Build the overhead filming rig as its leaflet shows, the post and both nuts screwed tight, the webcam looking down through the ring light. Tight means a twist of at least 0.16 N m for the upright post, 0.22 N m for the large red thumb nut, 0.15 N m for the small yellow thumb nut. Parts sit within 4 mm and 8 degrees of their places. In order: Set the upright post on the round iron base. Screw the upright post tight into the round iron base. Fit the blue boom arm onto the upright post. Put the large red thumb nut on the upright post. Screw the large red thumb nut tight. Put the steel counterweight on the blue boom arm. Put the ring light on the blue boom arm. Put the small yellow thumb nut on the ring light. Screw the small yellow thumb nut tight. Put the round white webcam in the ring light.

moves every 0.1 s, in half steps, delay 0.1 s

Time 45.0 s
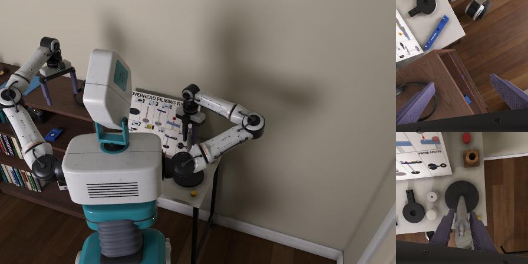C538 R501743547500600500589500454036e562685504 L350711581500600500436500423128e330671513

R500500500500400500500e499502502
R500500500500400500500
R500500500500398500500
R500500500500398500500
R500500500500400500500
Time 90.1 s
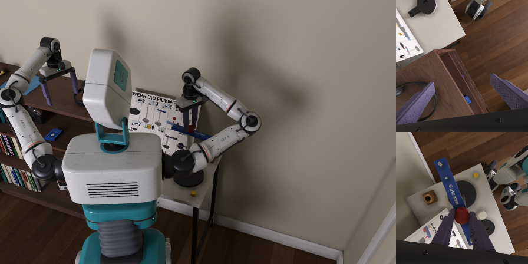C538 R501724547500600500422500437032e559690513 L350711581500600500436500423128e330671513

R500500500500592500500
R500500500500604500500
R500500500500604500500e501490492
R500500500500606500500
R500500500500608500500
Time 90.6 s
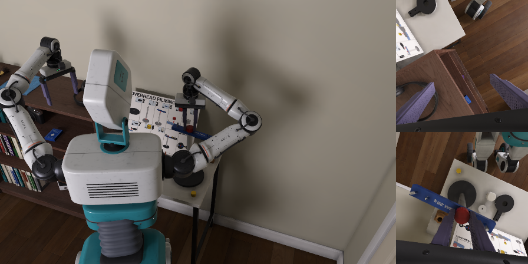C538 R501724547500600500401500517032e559687511 L350711581500600500436500423128e330671514

R500500500500606500500e501490494
R500500500500606500500
R500500500500606500500
R500500500500606500500e500488491
R500500500500606500500
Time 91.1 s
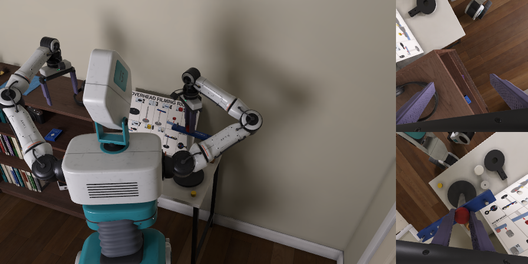C538 R501724547500600500463500593032e560685510 L350711581500600500436500423128e330671513

R500500500500606500500
R500500500500606500500
R500500500500606500500e500488491
R500500500500606500500
R500500500500608500500
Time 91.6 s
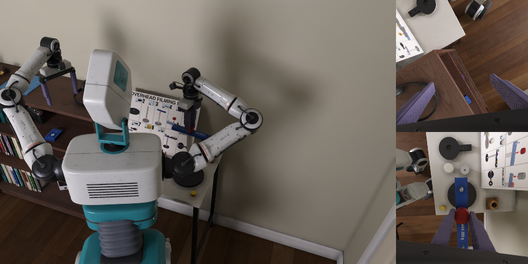C538 R501724547500600500559500581032e559682508 L350711581500600500436500423128e330671514

R500500500500608500500e500488491
R500500500500606500500
R500500500500606500500
R500500500500606500500
R500500500500606500500e500486491
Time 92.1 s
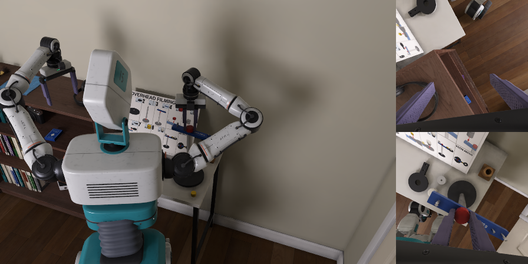C538 R501725547500600500600500492032e559680506 L350711581500600500436500423128e331671514

R500500500500606500500
R500500500500606500500
R500500500500606500500e498488490
R500500500500606500500
R500500500500606500500
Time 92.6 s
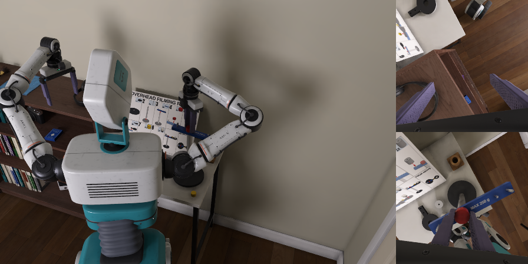C538 R501725547500600500545500411032e559677504 L350711581500600500436500423128e330671513

R500500500500606500500e496484489
R500500500500600500511
R500500500500562500500
hold
R500500500500502500500
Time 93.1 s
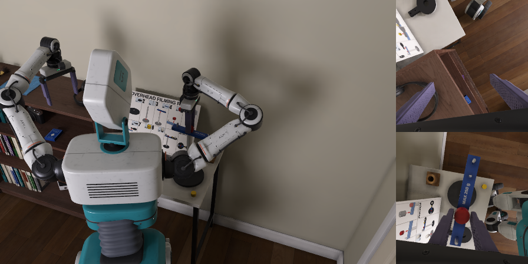C538 R501725547500600500469500405044e558673501 L350711581500600500436500423128e330671514

hold
hold
R500500500500454500500
R500500500500410500500
R502500501500396500500e501510507
R500500500500394500500
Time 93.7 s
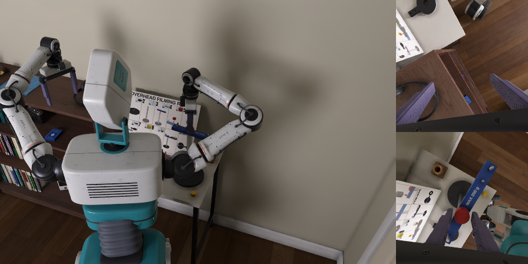C538 R501725547500600500513500401043e559675503 L350711581500600500436500423128e330671514

R500500500500394500500
R500500500500394500500
R500500500502394501500e502510505
R500500500500394500500
R500500500500394500500
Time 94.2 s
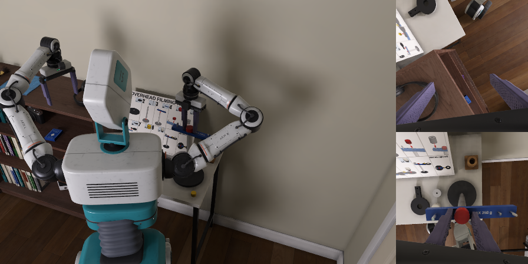C538 R501725547500600500591500459043e559678505 L350711581500600500436500423128e330671514

R500502500500394500500e502508505
R500500500500394500500
R500500500500394500500
R500502500500394500500
R500500500500394500500e500508504
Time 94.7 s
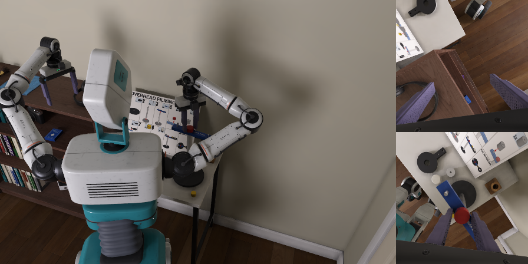C538 R501725547500600500583500556043e560681507 L350711581500600500436500423128e330671513

R500500500500394500500
R500500500500394500500
R500500500500394500500e500506504
R500500500500394500500
R500500500500394500500
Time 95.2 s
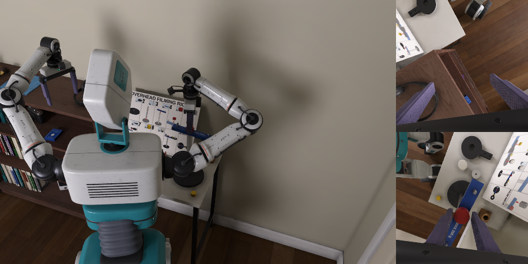C538 R501725547500600500496500600043e560684509 L350711581500600500436500423128e330671513

R500500500500394500500
R500500500500394500500e498504505
R500500500500394500500
R500500500500394500500
R500500500500394500500
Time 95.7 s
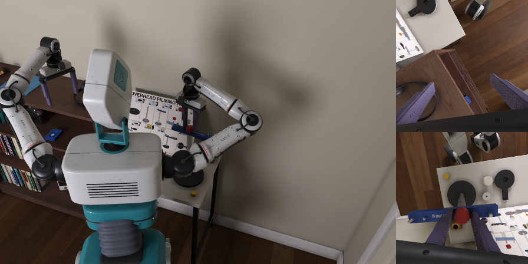C538 R501725547500600500413499549043e560686510 L350711581500600500436500423128e330671513

R500500500501394498500e498504505
R500500500501394498500
R500500500500394500500
R500500500498402499500e497504507
R500500500500440500500
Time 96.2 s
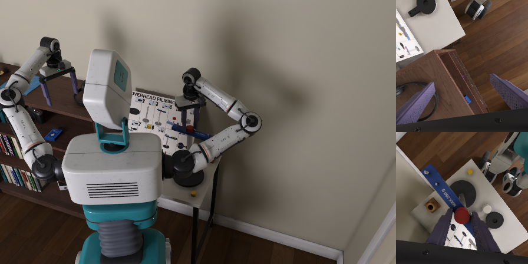C538 R501725547500600500412500452043e560689512 L350711581500600500436500423128e330671513

R500500500500478500500
hold
R500500500500502500460
R500500500500502500460
R500500500500500500460
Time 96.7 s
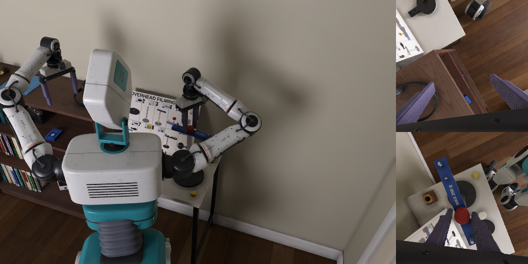C538 R501725547500600500422500438043e559689512 L350711581500600500436500423128e330671514

R500500500500500500465
hold
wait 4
R500500500500546500500
R500500500500590500500
R500500500500604500500e501490492
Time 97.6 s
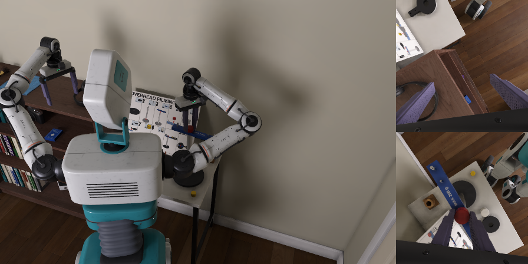C538 R501725547500600500409500458033e559689512 L350711581500600500436500423128e330671514

R500500500500606500500
R500500500500606500500
R500500500500606500500e501490492
R500500500500606500500
R500500500500606500500
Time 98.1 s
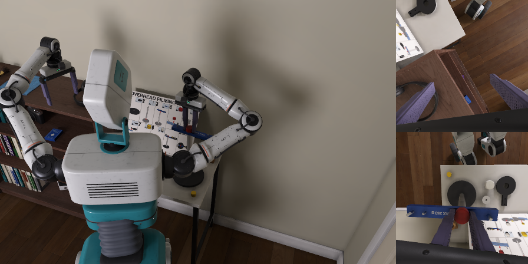C538 R501725547500600500416500554033e560687510 L350711581500600500436500423128e330671513

R500500500500608500500e498488495
R500500500500608500500
R500500500500606500500
R500500500500606500500e499488493
R500500500500606500500
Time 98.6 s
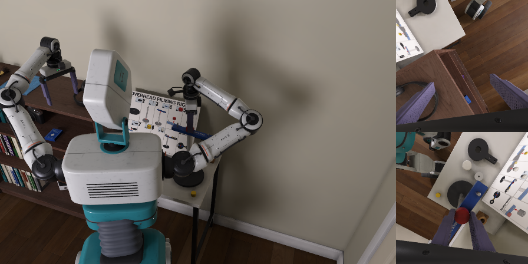C538 R501725547500600500503500600033e560684509 L350711581500600500436500423128e330671514

R500500500500606500500
R500500500500606500500
R500500500500606500500e500488491
R500500500500606500500
R500500500500606500500
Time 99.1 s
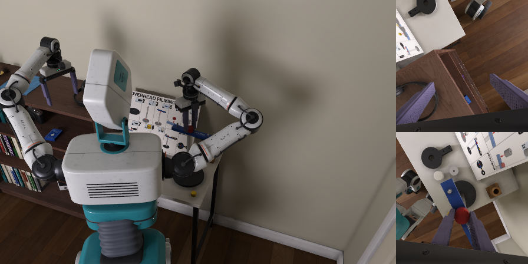C538 R501725547500600500581500559033e560681507 L350711581500600500436500423128e330671514

R500500500499606502500e500488491
R500500500500606500500
R500500500500606500500
R500500500500606500500
R500500500500606500500e499486488
